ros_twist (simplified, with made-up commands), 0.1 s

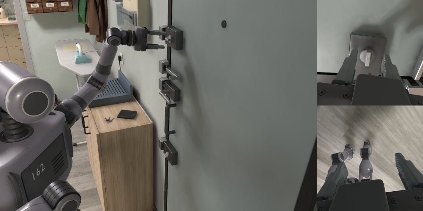R 376 -251 1097, 0 0 -100, 0 -100 0, 94. L 379 589 1420, 88 46 -12, -11 -4 -99, 48. Camera 676 -626 1752, -22 86 -46, 97 25 1

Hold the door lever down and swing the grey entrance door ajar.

right_twist: {linear: {x: 0.000, y: 0.000, z: 0.000}, angular: {x: 0.00, y: 0.00, z: 0.00}}
right_gripper: {position: 0.094}
left_twist: {linear: {x: -0.012, y: -0.042, z: 0.008}, angular: {x: -0.39, y: 0.26, z: -0.47}}
left_gripper: {position: 0.048}
